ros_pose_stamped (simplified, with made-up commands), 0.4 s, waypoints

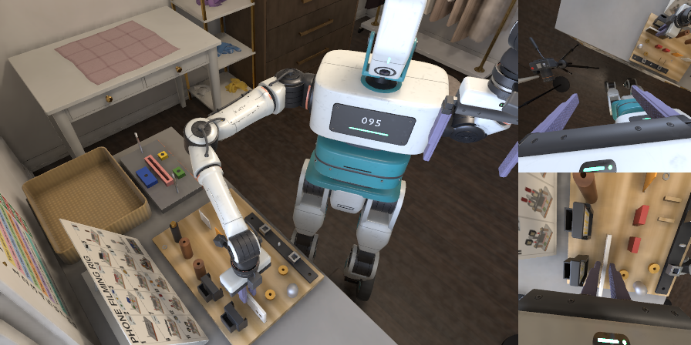R 529 -211 75, 0 0 -100, -86 51 0, 21. L 325 183 536, 0 0 -100, 0 -100 0, 128. Base. Camera 915 -40 1052, -63 -22 -75, -32 95 -1
right_pose: {position: {x: 0.5293, y: -0.2114, z: 0.0752}, orientation: {x: 0.495, y: -0.869, z: 0.000, w: 0.002}}
right_gripper: {position: 0.0212}
left_pose: {position: {x: 0.3248, y: 0.1828, z: 0.5360}, orientation: {x: 1.000, y: 0.000, z: 0.000, w: 0.001}}
left_gripper: {position: 0.1280}
base: {forward: 0.0000, left: 0.0000, turn_left: 0.000}

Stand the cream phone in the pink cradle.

right_pose: {position: {x: 0.5297, y: -0.2115, z: 0.0670}, orientation: {x: 0.489, y: -0.872, z: -0.001, w: 0.000}}
right_gripper: {position: 0.0072}
left_pose: {position: {x: 0.3248, y: 0.1829, z: 0.5360}, orientation: {x: 1.000, y: 0.001, z: 0.000, w: 0.001}}
